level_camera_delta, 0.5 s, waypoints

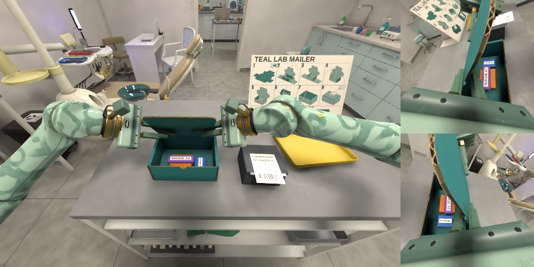R 11 299 331, -79 51 34, -2 -57 82, 8. L -112 300 329, 78 51 37, 1 57 -82, 18. Base. Head 0 43. Camera 1294, 0 68 73, 100 0 0

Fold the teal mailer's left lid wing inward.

R500501500500500500492 L487494492500500500505 B500500500
